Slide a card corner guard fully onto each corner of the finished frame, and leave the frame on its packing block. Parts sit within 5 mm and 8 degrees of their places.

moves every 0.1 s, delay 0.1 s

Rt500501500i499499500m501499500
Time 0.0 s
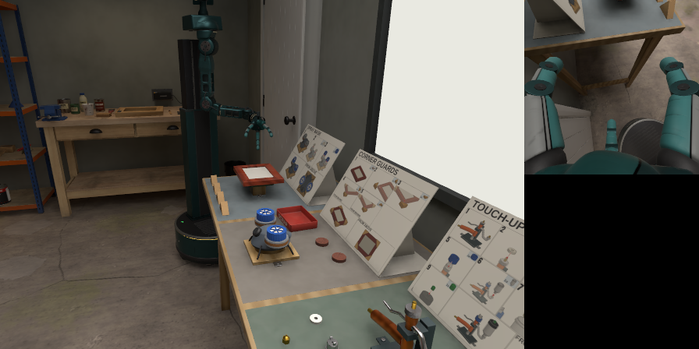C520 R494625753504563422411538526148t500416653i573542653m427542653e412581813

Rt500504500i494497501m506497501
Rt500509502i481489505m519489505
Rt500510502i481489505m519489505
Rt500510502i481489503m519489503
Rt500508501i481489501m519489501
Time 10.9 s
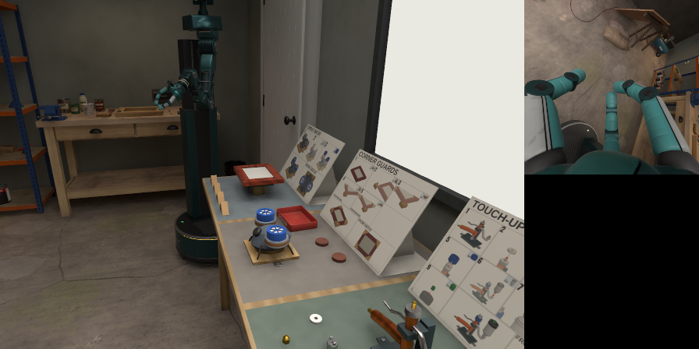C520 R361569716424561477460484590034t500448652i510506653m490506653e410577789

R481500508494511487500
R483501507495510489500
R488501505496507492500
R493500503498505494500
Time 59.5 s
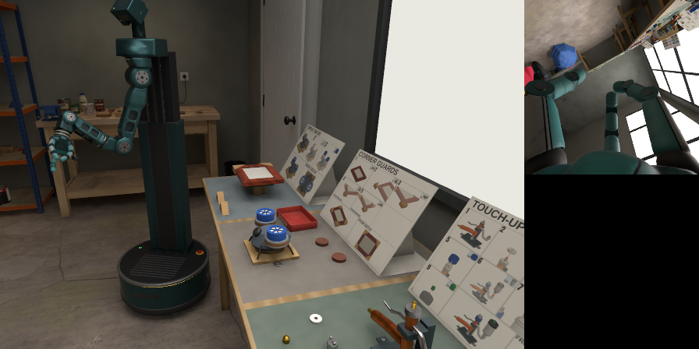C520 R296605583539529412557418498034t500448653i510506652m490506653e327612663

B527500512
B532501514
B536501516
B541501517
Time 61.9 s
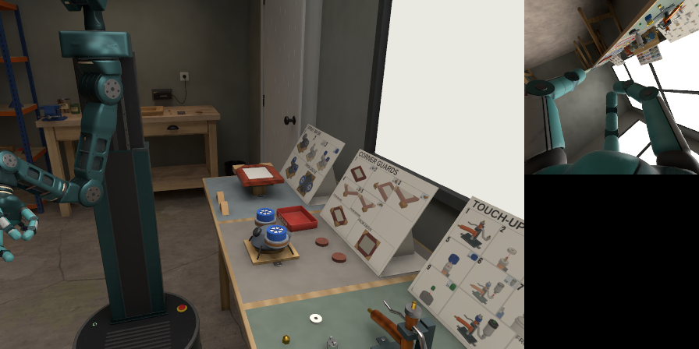C520 R366605419574529439552418523034t500448653i510506652m490506653e360612503

B572502530
B570502528
B567502527
B564502527
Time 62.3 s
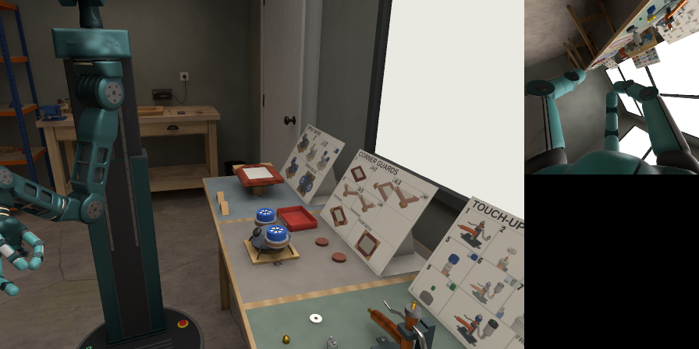C520 R391605389579529446549418528034t500448653i510506652m490506653e374612475

B560502524
B557502523
B553501522
B549501519
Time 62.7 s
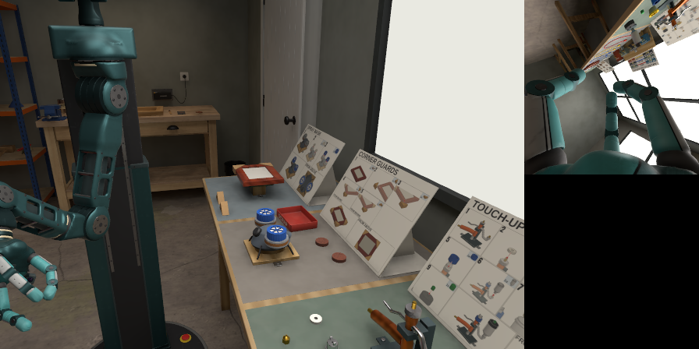C520 R408605370583529451547418531034t500448653i510506652m490506653e388612453

B545501518
R499500501 B540501517
B536501515
B531501512
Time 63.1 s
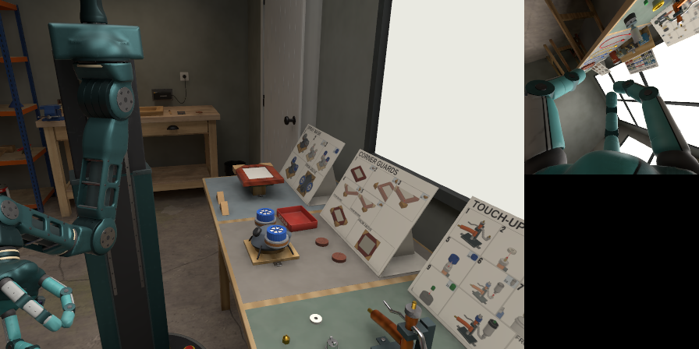C520 R423606356585529456546418534034t500448653i510506652m490506653e398612438

B526501510
B520501507
R499499501 B515501505
B510500504
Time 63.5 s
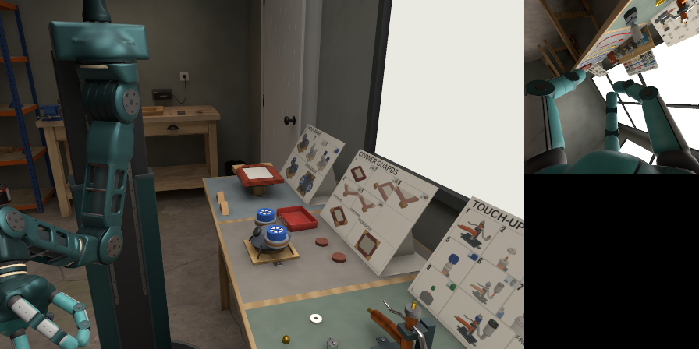C520 R433606347586529458545418535034t500448653i510506652m490506653e404612430

hold
B501500506
B500500515
B500500527
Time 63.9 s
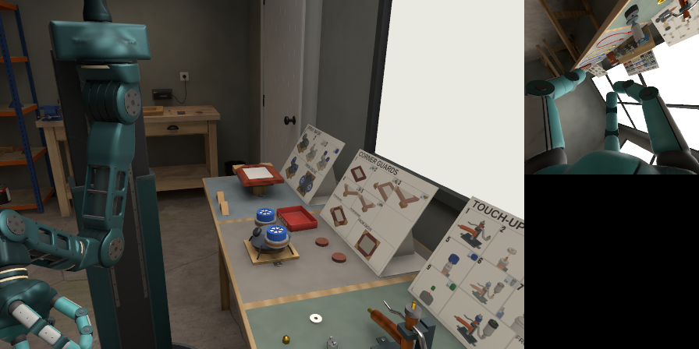C520 R434605347586529459544418536034t500448653i510506652m490506653e405612429

R502500500 B500500537
B500500546
B500500556
B500500564
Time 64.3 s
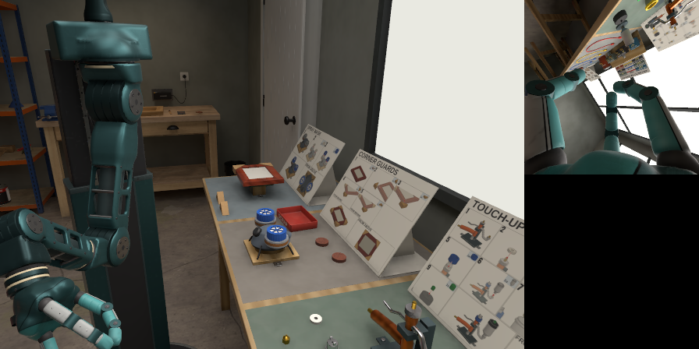C520 R448605351590529469540418540034t500448653i510506652m490506653e411612430

B500500570
R501500501 B500500575
B499501580
B499501583
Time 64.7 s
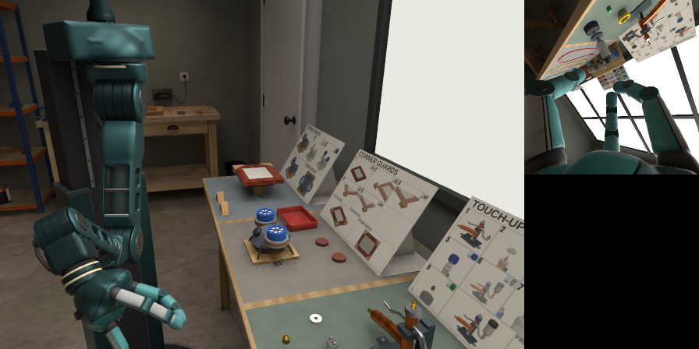C520 R472605363595529488531418548034t500448653i510506652m490506653e420612433

B500501585
B500501584
B500501582
B499501578
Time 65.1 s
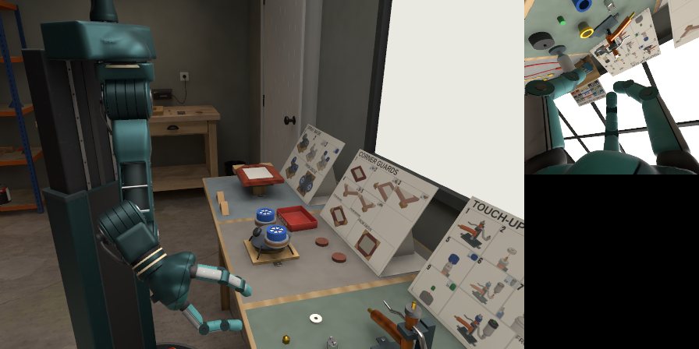C520 R497605384595529511519418554034t500448653i510506652m490506653e430612439

B499501573
B499501567
B500501561
B500501552
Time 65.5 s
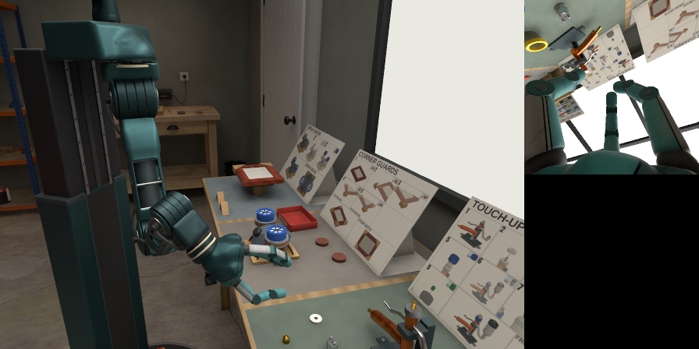C520 R514605405591529530507418556034t500448653i510506652m490506653e436612445

R500500499 B500501542
B499501532
B499501522
R499500499 B499501510
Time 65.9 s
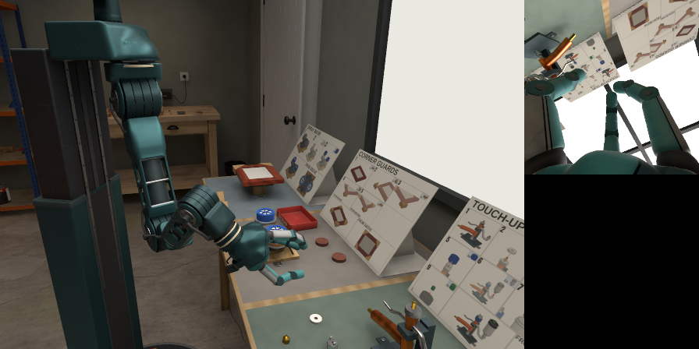C520 R521605419587529540501418557034t500448653i510506652m490506653e439612449

hold
R500500499
hold
hold
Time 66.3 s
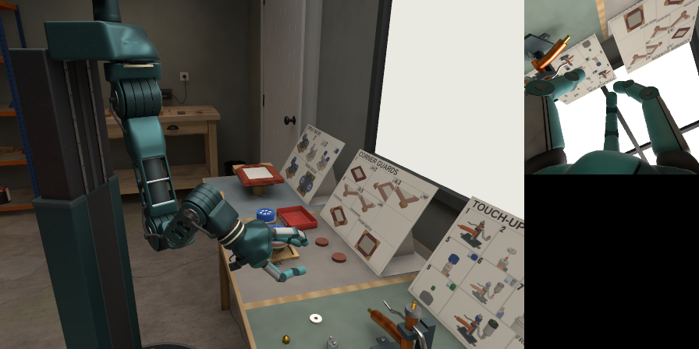C520 R521605419586529541500418557034t500448653i510506652m490506653e439612449

hold
R500500506499498500500 B500500500
R499500513498495500500
R498501524496491500500
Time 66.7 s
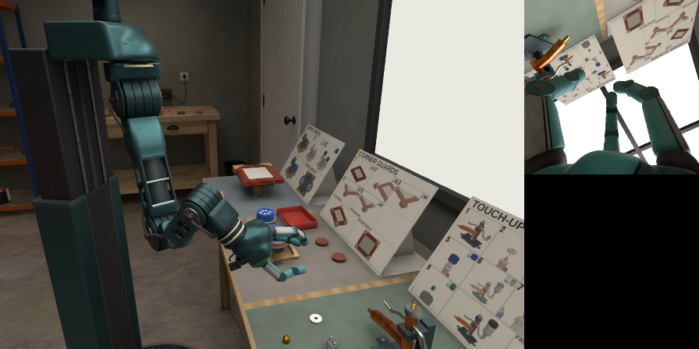C520 R521605422585529543499418558034t500448653i510506652m490506653e439612449

R498501534494488500500
R497502543492485499500
R496502549491483499500
R496501551491482499500
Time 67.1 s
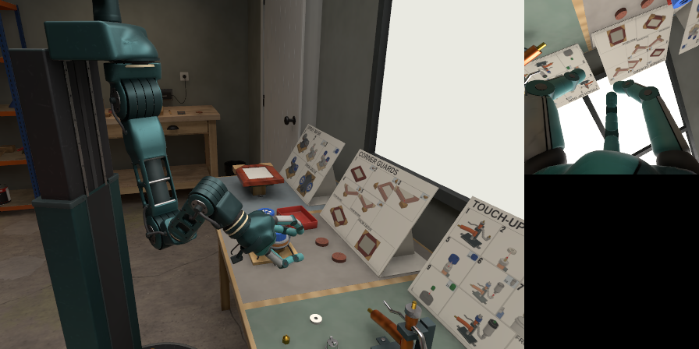C520 R520606439576534556486425565034t500448653i510506652m490506653e437614455

R495501551491482499500
R494502550492482498500
R493502549492482497500
R492502549492482497500
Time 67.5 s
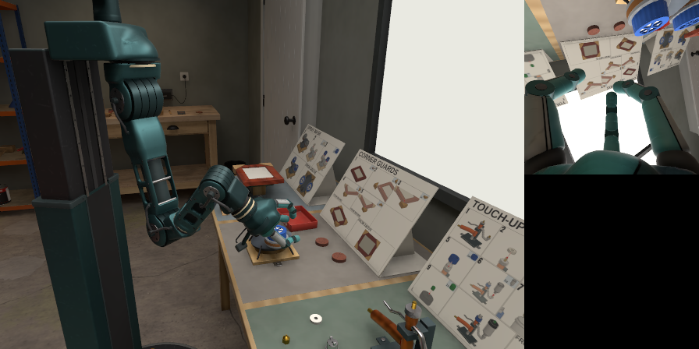C520 R517607460560540569467434568034t500448653i510506652m490506653e436615461

R491501550491482497500
R491501549492482496500
R490502549492482496500
R489502549492482496500
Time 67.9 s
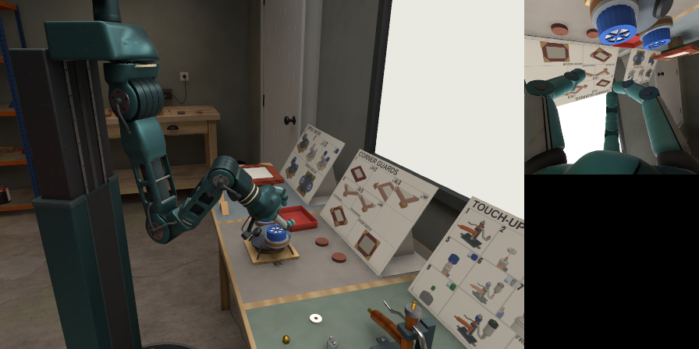C520 R513608481544547577447445564034t500448653i510506652m490506653e434616467

R488501549492482496500
R488501549493482495500
R487501548493482494500
R486502548493482494500
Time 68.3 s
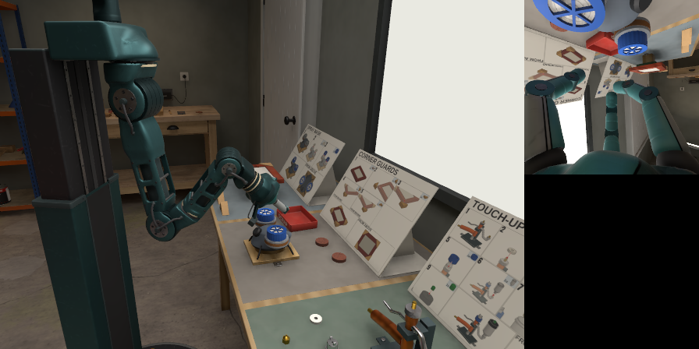C520 R507609501527554580428456554034t500448653i510506652m490506653e433616471

R485502549493483494500
R484501549494483494500
R483501548494482493500
R482501548494482493500
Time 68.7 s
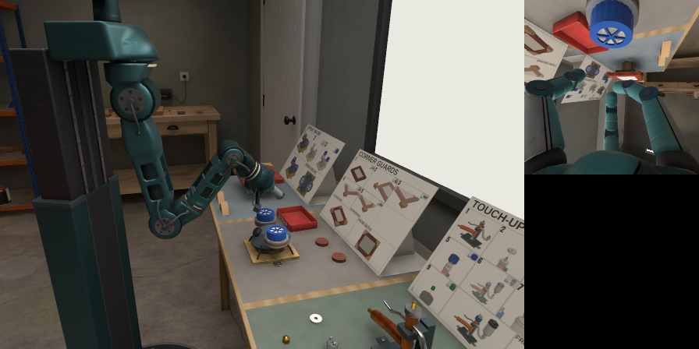C520 R500610522512560579413468538034t500448653i510506652m490506653e433616474

R481502548495482493500
R481501548495483492500
R480501548495483492500
R479501548495483492500
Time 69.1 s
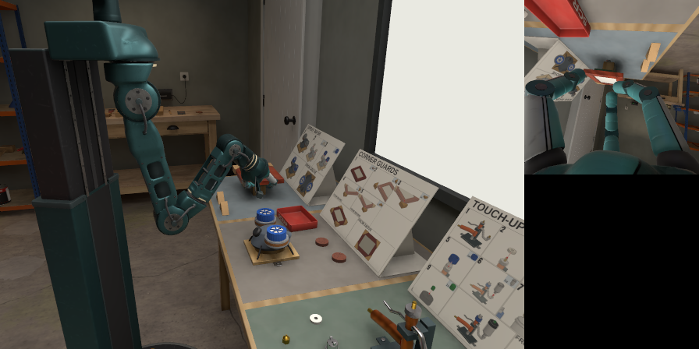C520 R492611542499566575403480517034t500448653i510506652m490506653e435616479

R478502547496482492500
R477502547497482492500
R476501546497483492500
R477501542497485492500
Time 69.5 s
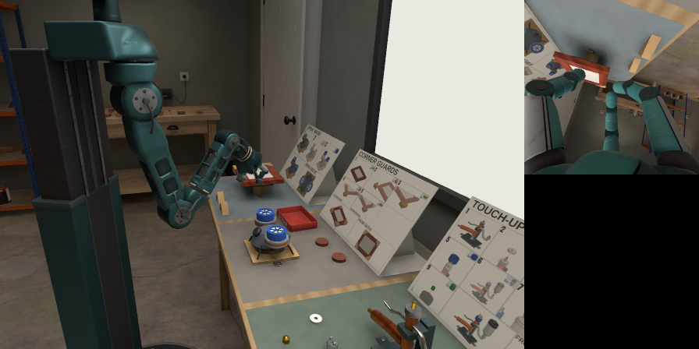C520 R482612561489571569401492492034t500448653i510506652m490506653e437614487

R480501537498487492500
R486501527499490494500
R491500517499493497500
R496500508
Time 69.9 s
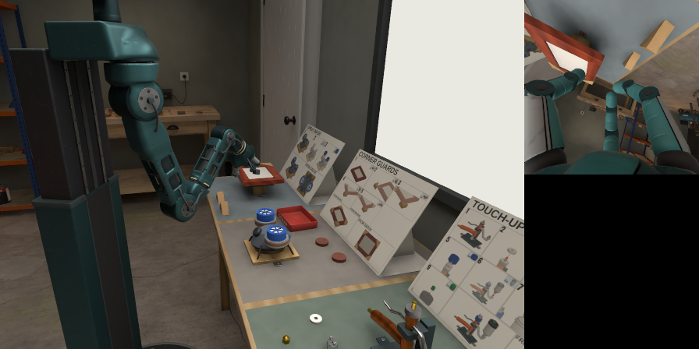C520 R476612573485575565403500477034t500448653i510506652m490506653e437613493

hold
hold
hold
hold
R500505500e500505500
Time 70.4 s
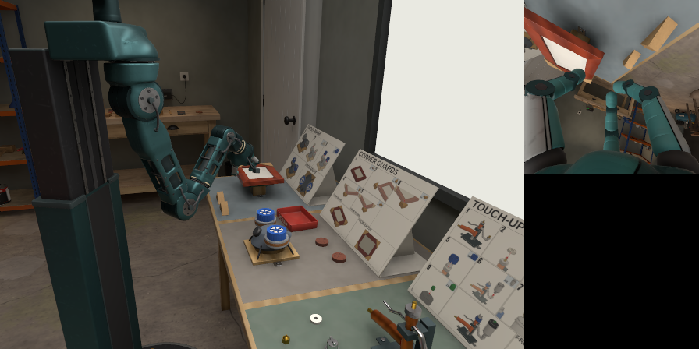C520 R476612574484574565403500477034t500448653i510506652m490506653e437613493

R500513500e500513500
R500521500e499520499
R500525500e498522498
R500525500e498522498
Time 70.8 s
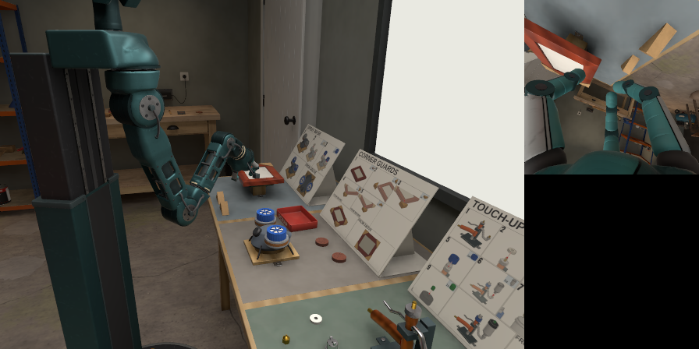C520 R476620574484575565403500477034t500448653i510506652m490506653e437620493

R500520500e500521500
R500513500e502518503
hold
R500500500
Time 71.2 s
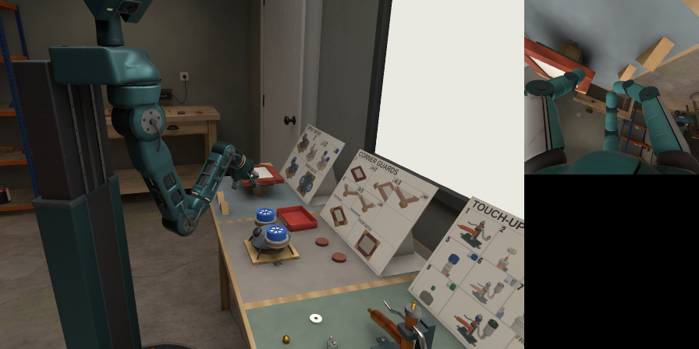C520 R476626574484574565403500477034t500448653i510506652m490506653e437627493

hold
hold
hold
R496503499501499500500
R491506497
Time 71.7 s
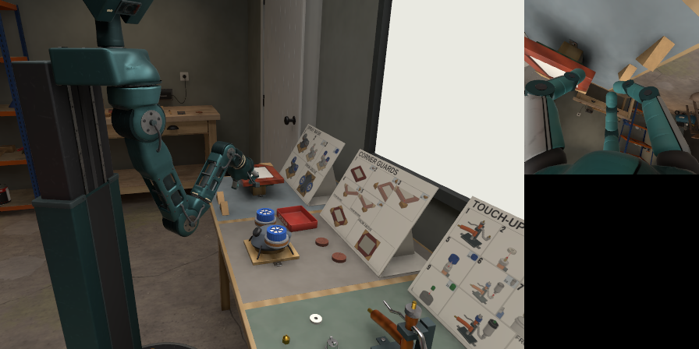C520 R476626574484574565403500477034t500448653i510506652m490506653e437627493

R482510494503499500500
R476513492504499501500
R471517491505499501500
R469518491505499501500
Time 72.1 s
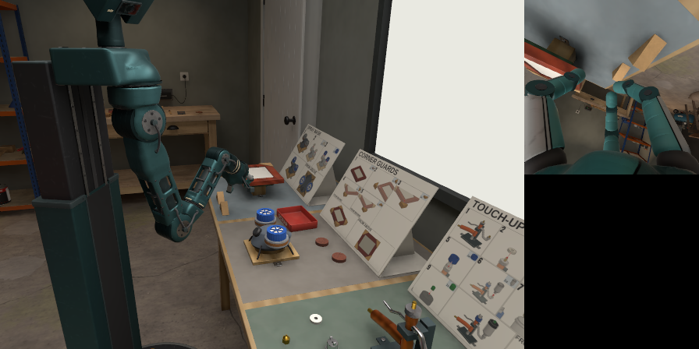C520 R468630571483572568403500475034t500448653i510506652m490506653e429630484

R473519492504499501500
R480517494503499501500
R489514496502499501500
R495510498
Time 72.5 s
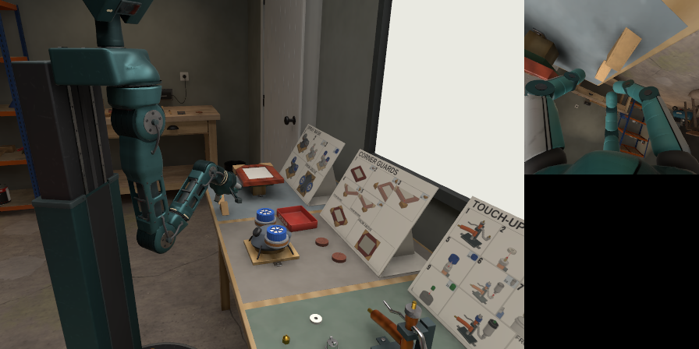C520 R457637568481568571403500474034t500448653i510506652m490506653e422631473

hold
hold
hold
R500505500
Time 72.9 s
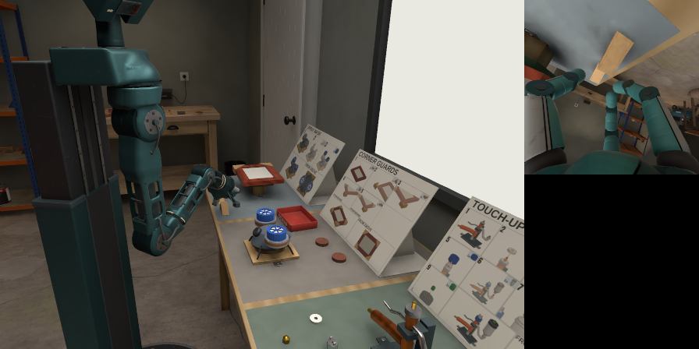C520 R457639568481567571404500474034t500448653i510506652m490506653e421631472

R500511500501500500500
R500518500
R501521500
R502520500500501501500
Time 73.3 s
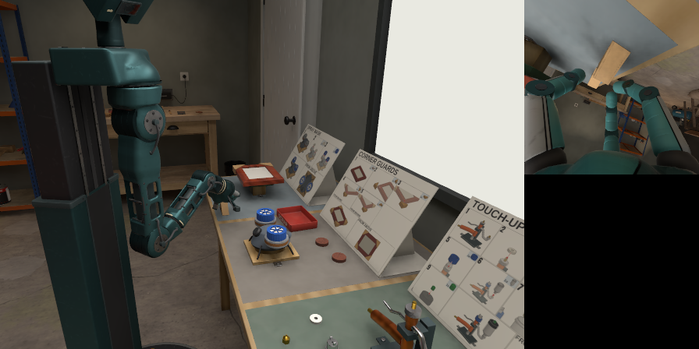C520 R457645568480567572404500474034t500448653i510506652m490506653e420631470

R503516500
R503510501
R502505501
R501502500
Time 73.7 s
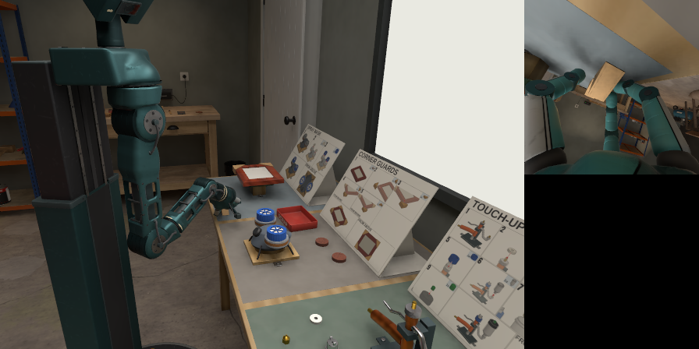C520 R458650569480566572403499474034t500448653i510506652m490506653e419631469

hold
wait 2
Rt500509500
Rt500503502
Rt500503502
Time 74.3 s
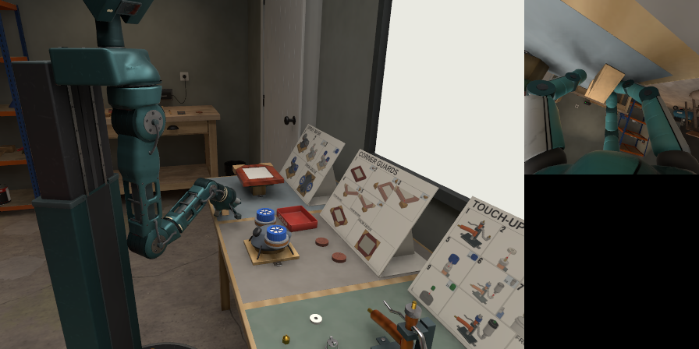C520 R458650569481566572403500474031t500452654i510506652m490506653e419631469

Rt500503502
Rt500504502
Rt500504502
Rt500504502
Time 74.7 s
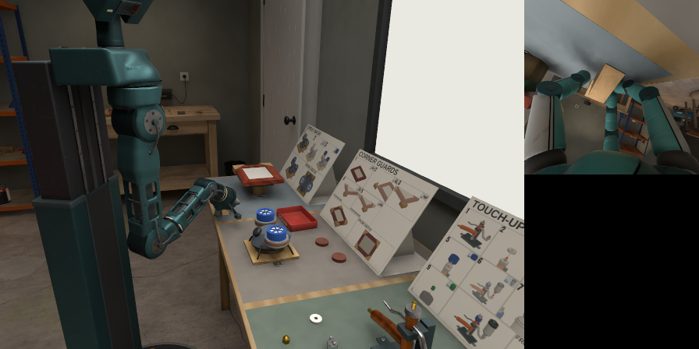C520 R458650569481566572403500474029t500456656i510506652m490506653e419631469

Rt500505501
Rt500506501
Rt500507500
Rt500508500
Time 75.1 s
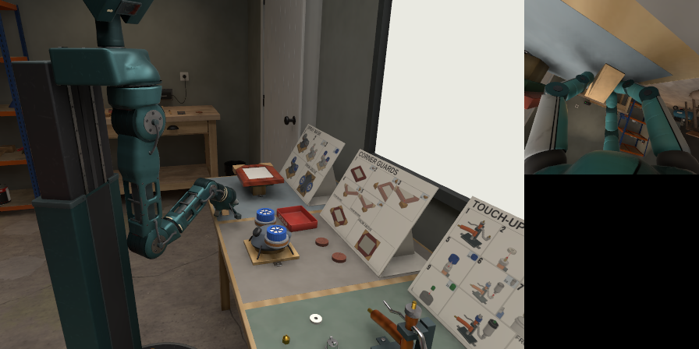C520 R458650569481566572403500474024t500463657i510506652m490506653e419631469

Rt500508499
R500499500t500508499
R500496500t500509499
R501491500m500500499
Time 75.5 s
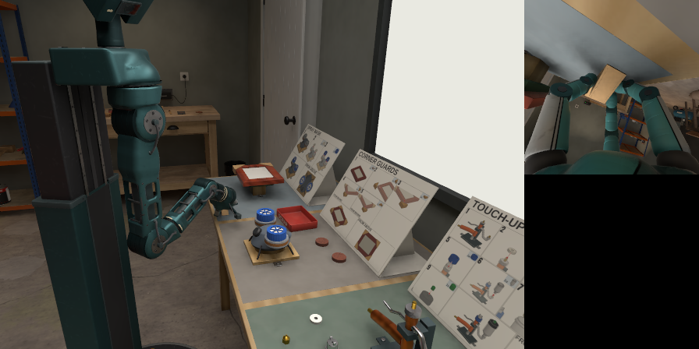C520 R458650569481566572403500474022t500466658i511506652m489506653e419631469

R504486501500500502500i500500501
R508484502500501505500m500500499
R515485504500503509500
R521489505500504513500
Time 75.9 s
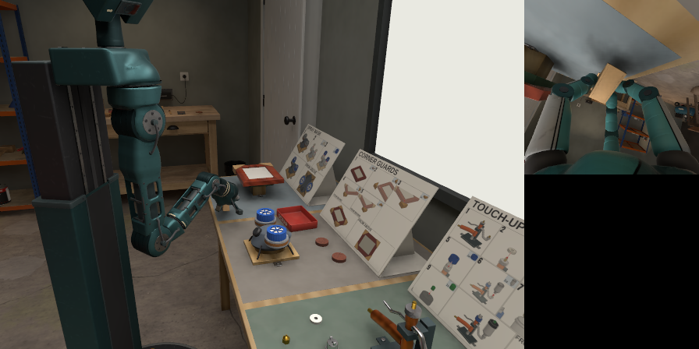C520 R461644569478565573403493476023t500467658i511506653m489506652e422631474

R525492506500505517500
R527494506500506518500
R528495506500507518500
R528496506500507518500
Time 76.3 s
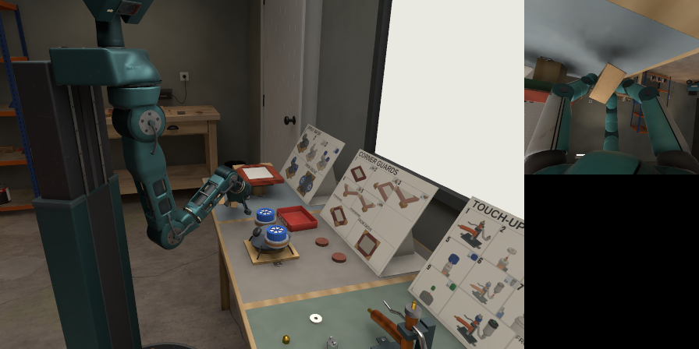C520 R473641572467557576407466485023t500467658i511506653m489506652e431629483

R528496506500507518500
R527495506501507518500
R527495506501507517500
R527496506501507517500
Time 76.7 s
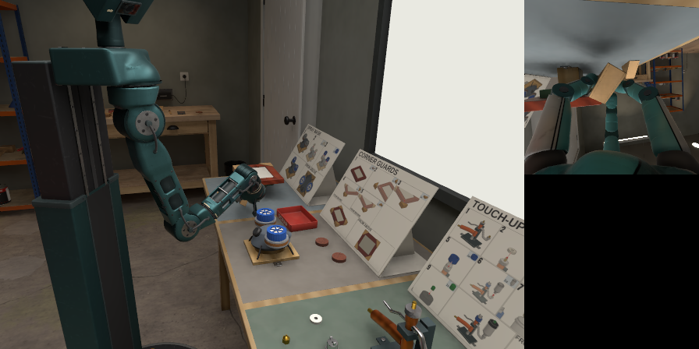C520 R483639575462547580416446492023t500467658i511506653m489506652e442626489

R527496506501508517500
R526496506501508518500
R526496506501508517500
R526496506502508517500
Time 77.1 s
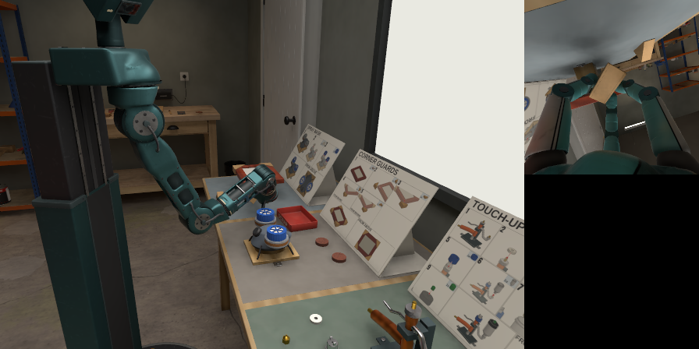C520 R494637577461536585432427499023t500467658i511506653m489506652e452622493

R526496505502508517500
R526496505502508517500
R526495506502509517500
R525496506502509517500
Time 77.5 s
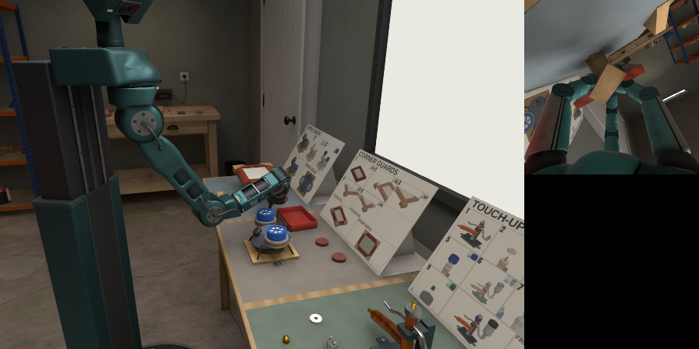C520 R505635580463523590453412503023t500467658i511506653m489506652e461617495

R525496506502509517500
R525496505503508517500
R525495505503508517500
R525496506503509517500
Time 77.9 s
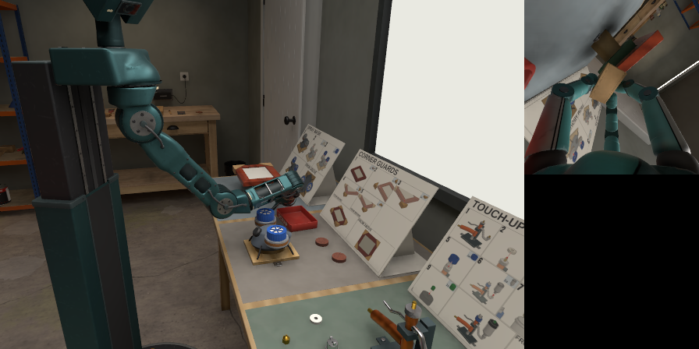C520 R515633582470511595476403504023t500467658i511506653m489506652e470611497

R524496507503509516500
R521496509503508514500
R515497511502505511500
R510498513501504507500
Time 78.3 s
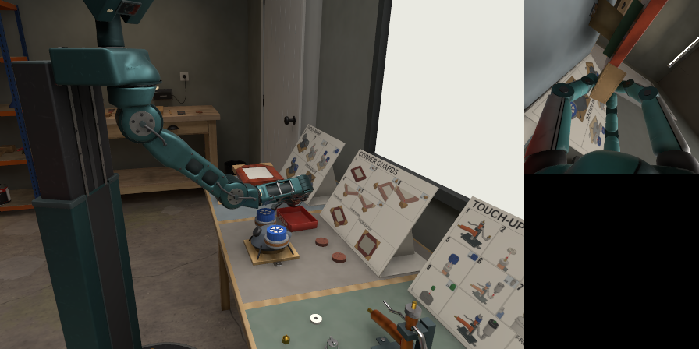C520 R524631586479501598497400501023t500467658i511506653m489506652e477603500

R505499512500502504500
R501499510
R500500505500500500500
hold
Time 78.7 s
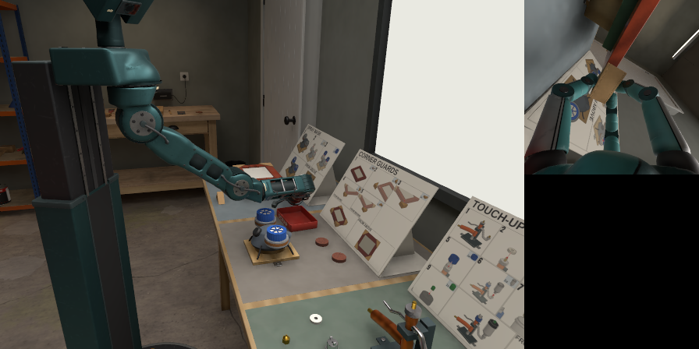C520 R525631590481500598501400500023t500467658i511506653m489506652e480600503

hold
hold
R500500500499499500500
R500500502499497500500
R500499504498496500500
